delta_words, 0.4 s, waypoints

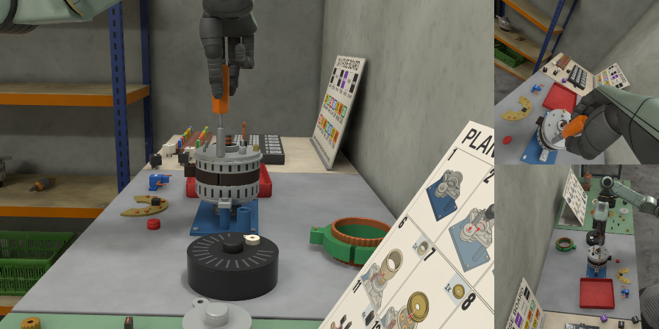R -42 67 801, 0 100 0, 17 0 99, 34, tips 20 30 148, 30 83 150, 8 82 149, -13 48 79. Base. Camera 323, 0 25 97, 100 -2 0

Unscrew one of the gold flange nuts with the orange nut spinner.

R left 1 cw 26 close 1t500500500i500500500m500500500r500500500
